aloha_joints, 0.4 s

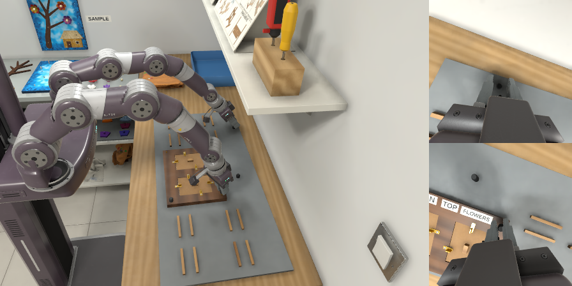R joints -3 47 30 66 18 23 -43, 586 -132 857, 24 13 -96, 51 -86 1, 14. L joints 9 77 3 55 0 9 0, 722 290 840, 59 9 -81, 16 -99 1, 32. Torso joints 734. Base. Camera 398 -914 1709, 15 77 -62, 99 -16 3
[0.152, 1.346, 0.046, 0.953, 0.001, 0.160, 0.008, 0.34, -0.057, 0.821, 0.516, 1.159, 0.312, 0.403, -0.756, 0.15, 0.734, 0.000, 0.000, 0.000]

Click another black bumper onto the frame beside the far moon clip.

[0.153, 1.373, 0.049, 0.934, 0.022, 0.150, -0.017, 0.34, -0.056, 0.840, 0.521, 1.147, 0.321, 0.393, -0.767, 0.00, 0.734, 0.000, 0.000, 0.000]
